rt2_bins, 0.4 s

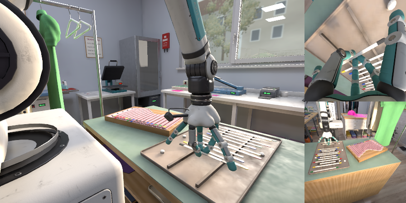R 487 1 48, 0 -5 -100, 100 2 0, 10, tips 0 -12 147, 106 -34 135, 8 11 147, -8 11 147, -105 -34 135. Base. Camera 100 -234 299, 62 75 -21, 77 -64 -2

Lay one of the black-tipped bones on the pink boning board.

0 120 169 141 129 128 180 255 128 128 128 128 128 128 128 128 128 128 128 128 128 128 128 128 128 128
